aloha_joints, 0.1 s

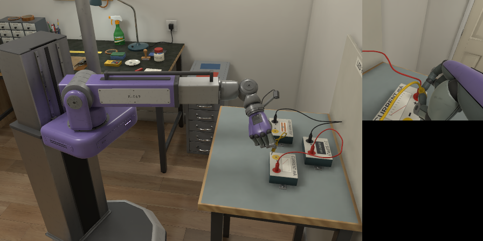R joints -26 90 125 -55 -75 115, 741 164 94, 53 -3 -85, 27 -94 20, 0, tips 18 38 103, 19 59 104, 7 32 70, -8 29 64, -17 31 57. Torso joints 586. Base. Camera 948 -793 800, -44 73 -53, 87 50 -3
[-0.460, 1.571, 0.125, -0.955, -1.306, 2.015, 0.00, 0.018, 0.038, 0.103, 0.019, 0.059, 0.104, 0.007, 0.032, 0.070, -0.008, 0.029, 0.064, -0.017, 0.031, 0.057, 0.586, 0.000, 0.000, 0.000]

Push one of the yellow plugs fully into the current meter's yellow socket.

[-0.485, 1.572, 0.138, -0.930, -1.359, 2.274, 0.00, 0.019, 0.047, 0.098, 0.020, 0.051, 0.099, 0.007, 0.032, 0.070, -0.008, 0.030, 0.063, -0.016, 0.031, 0.058, 0.586, 0.000, 0.000, 0.000]
